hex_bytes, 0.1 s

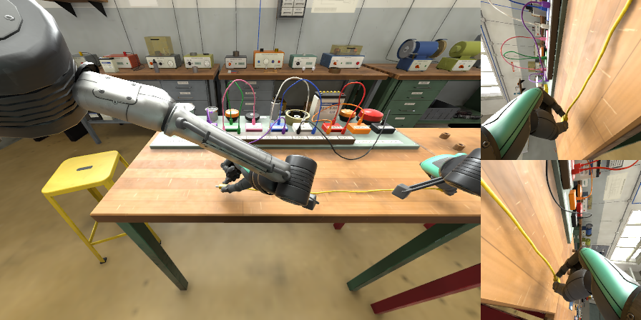R 540 327 281, 71 70 -8, 17 -6 98, 2, tips 15 34 125, 16 56 126, 6 44 66, -10 41 59, -21 41 53. L -38 327 289, -71 71 5, -1 6 -100, 0, tips 14 -36 125, 16 -58 126, 7 -44 67, -10 -41 59, -21 -41 54. Base. Head 0 27. Camera 1223, 0 64 77, 100 0 0

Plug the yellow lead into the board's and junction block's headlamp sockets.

800800800800800800FFC800800800800800800800800800800800800800800800800800800800800800FFF800800800800800800800800800800800800800800800800800800800800
